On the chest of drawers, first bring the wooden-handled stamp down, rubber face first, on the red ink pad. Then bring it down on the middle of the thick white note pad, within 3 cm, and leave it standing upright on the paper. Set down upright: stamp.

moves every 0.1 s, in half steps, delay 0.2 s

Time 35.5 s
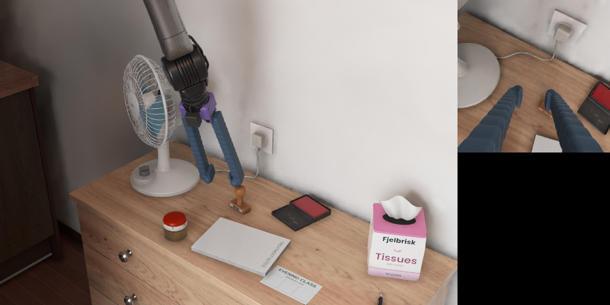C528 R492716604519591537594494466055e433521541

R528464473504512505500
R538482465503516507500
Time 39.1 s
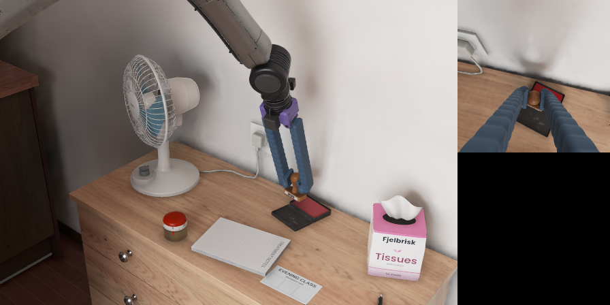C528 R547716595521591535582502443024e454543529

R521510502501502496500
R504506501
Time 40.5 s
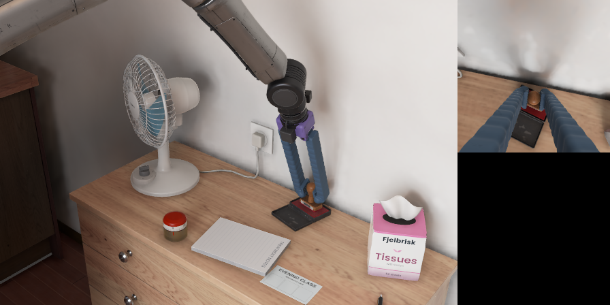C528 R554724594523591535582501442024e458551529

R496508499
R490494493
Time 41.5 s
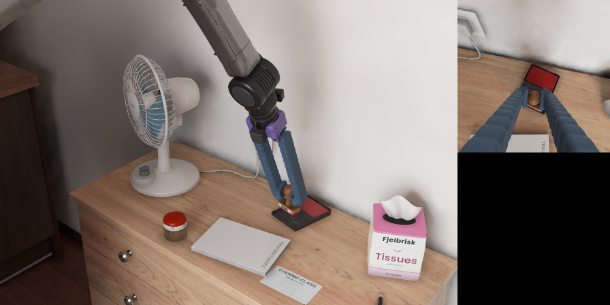C528 R532716576525590535581500442024e450530520

R417502438
R418508439
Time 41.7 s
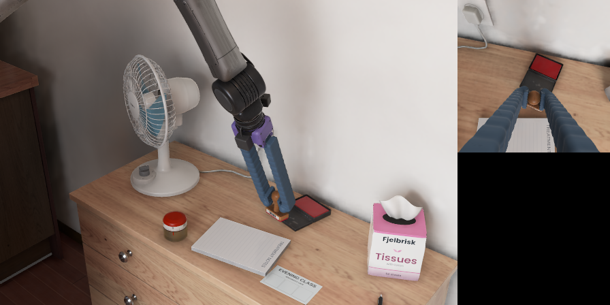C528 R524716569525590535581500442024e448525516

R425518443
R432530450
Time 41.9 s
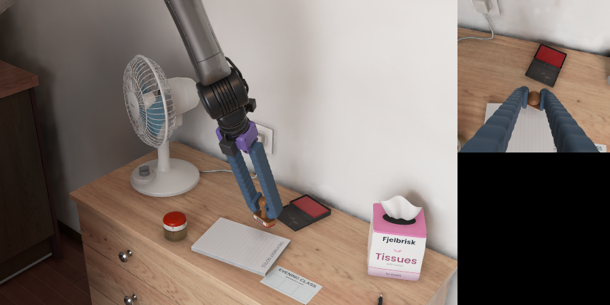C528 R516717562525590535581500442024e446522513

R453534466
R473532480
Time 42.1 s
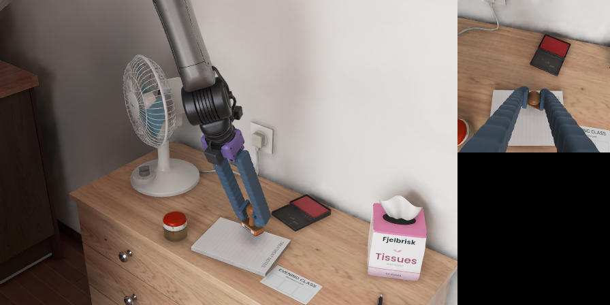C528 R508720557525590535581500442024e447522510

R487528491
R495522497499500502500
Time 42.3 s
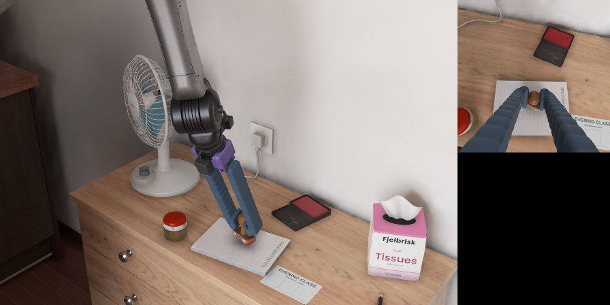C528 R505723554524591535582501442024e449524509

hold
R497516501
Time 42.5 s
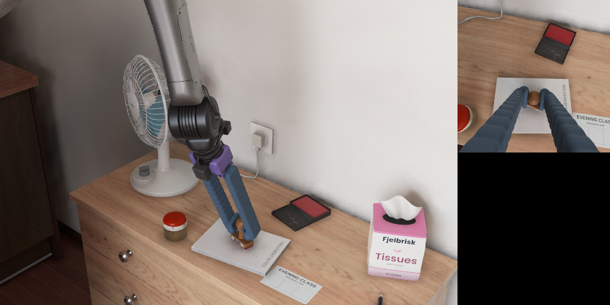C528 R505724554524591535582501442024e449525509

hold
hold
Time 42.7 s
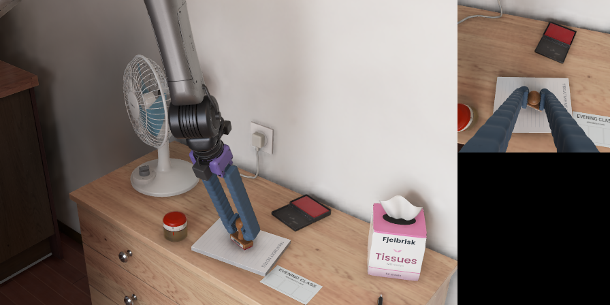C528 R505724554524591535582501442024e449525509

R497510501
R497506501499500502540
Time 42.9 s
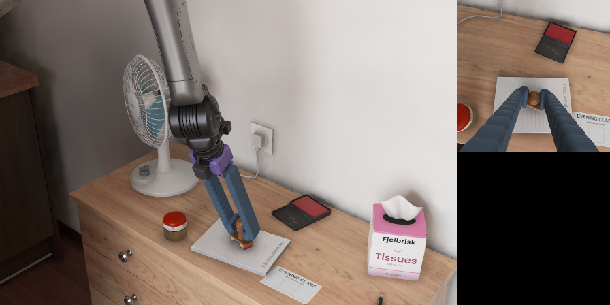C528 R505724554524591535582501442024e449525509

R497504501499500502540
R499504502500500500540
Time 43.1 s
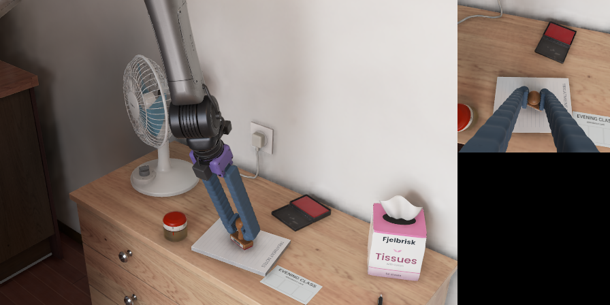C528 R505724554524591535582501442025e449525509

R502498501500500500523
hold
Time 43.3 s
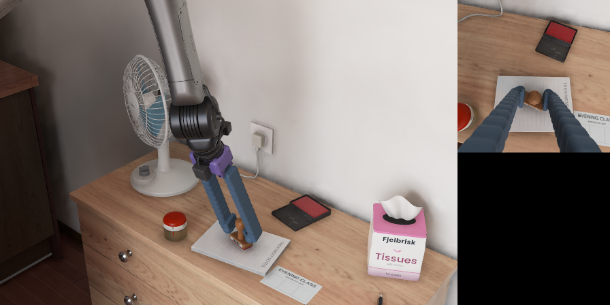C528 R504725554523591535582501442066e450525509

hold
R500496500
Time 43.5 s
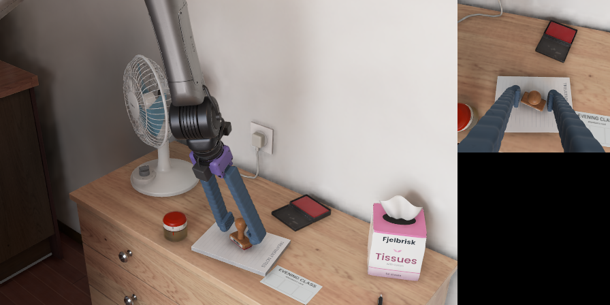C528 R504725554523591535582501442066e450525509

R500486500
R501472498
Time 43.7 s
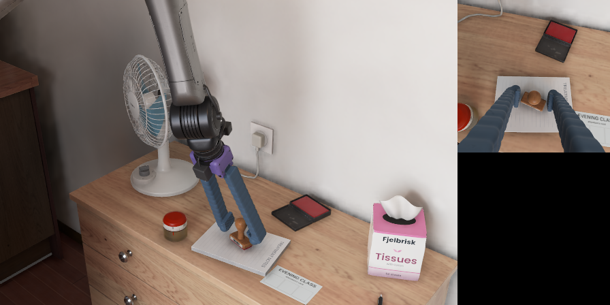C528 R504725554523591535582501442066e449525509

R498450496
R494432491
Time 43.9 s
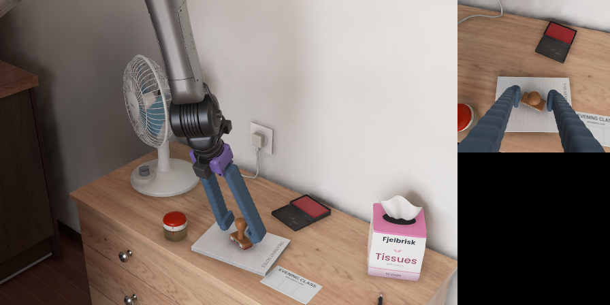C528 R505722554523591535582501442066e448523509

R490418486
R488412482
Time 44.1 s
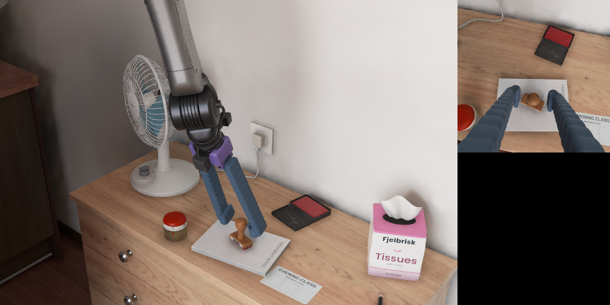C528 R504715553524591535581501442066e444517507

R487416480
R487428480
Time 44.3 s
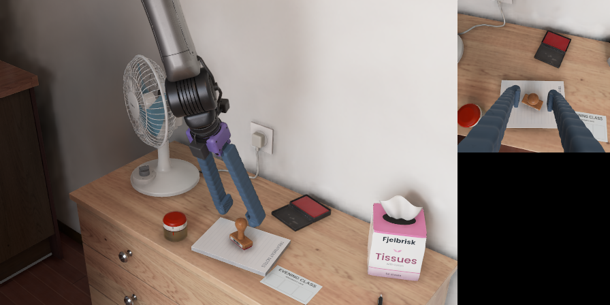C528 R503706551524591535581501442066e438509505

R490450486
R494468491
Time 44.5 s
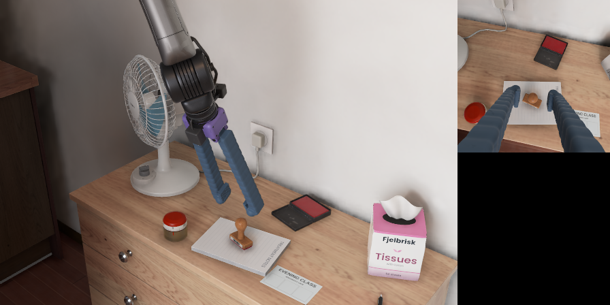C528 R501697549524591535581501442066e432503502

R495484497
hold
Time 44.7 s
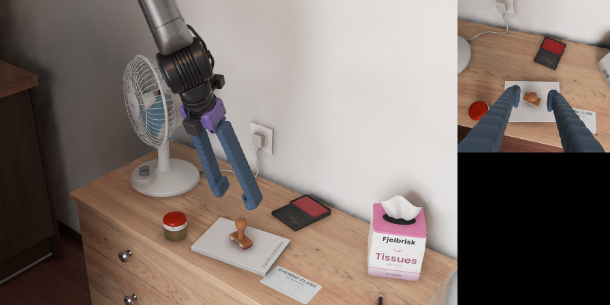C528 R501694548524591535581501442066e429501501

hold
hold
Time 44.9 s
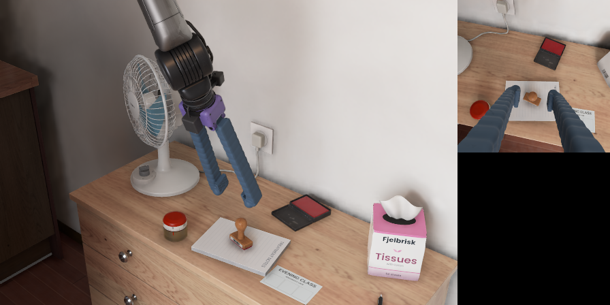C528 R500693548523591535582501442066e429500501

R500498500
hold
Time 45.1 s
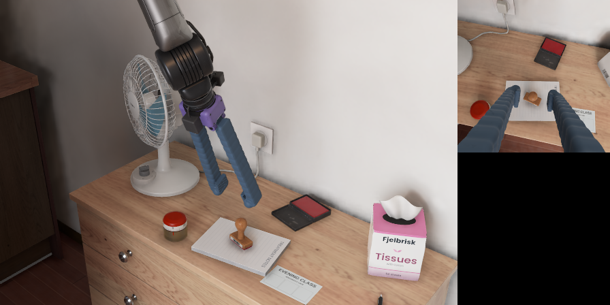C528 R500693548523591535582501442066e429500501

hold
hold
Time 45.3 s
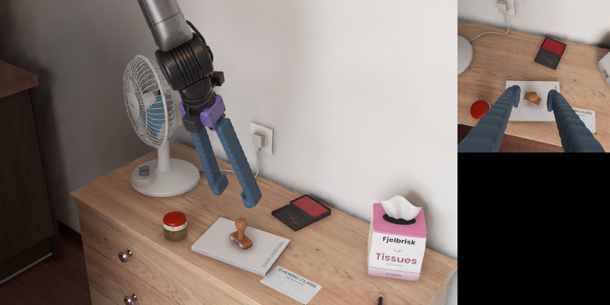C528 R501693548523591535582501442066e429500501

hold
hold
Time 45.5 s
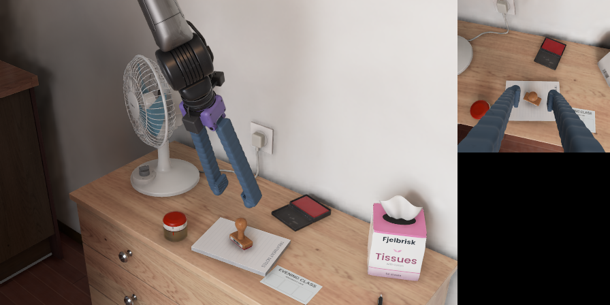C528 R501693548523591535582501442066e429500501

hold
hold
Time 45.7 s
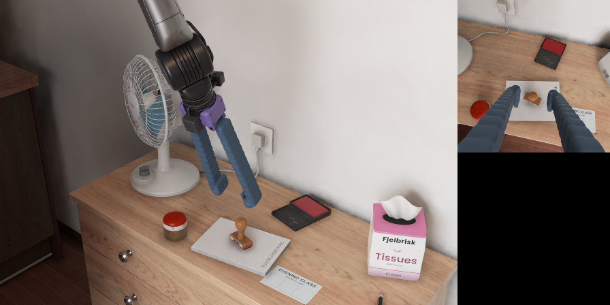C528 R501693548523591535582501442066e429500501

done
